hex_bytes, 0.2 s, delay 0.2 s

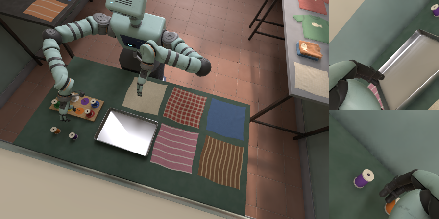R -462 867 347, 1 100 1, -36 1 -93, 49, tips 12 9 104, 18 70 105, 3 70 105. L -64 740 473, 0 100 0, 26 0 97, 81, tips 13 10 103, 18 -89 104, 3 -89 105. Base. Camera 1754, 7 91 42, 100 -8 0

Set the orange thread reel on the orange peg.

70098A8458027F6860638800800800800800800800800800800800800800800800000800800800800800800800800800800800800
